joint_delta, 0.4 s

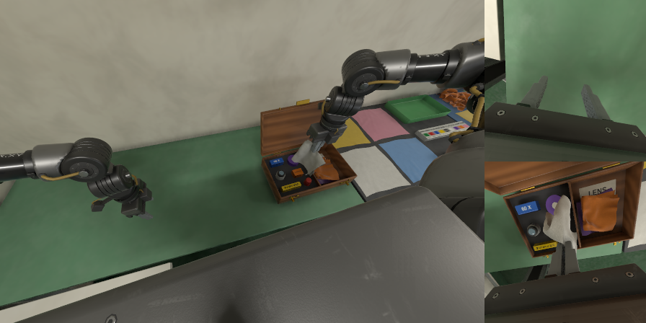R joints 113 61 -122 123 -74 2 -30, 410 -406 225, 0 1 -100, 0 -100 0, 3. L joints 89 37 -114 122 -69 -13 82, 408 251 120, 0 0 -100, 100 -1 0, 62. Torso joints 825. Base. Camera 118 -21 709, 54 -17 -83, -29 -96 0

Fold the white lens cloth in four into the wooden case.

R532600475369461515276500 L501500500500499501501500 B500500500
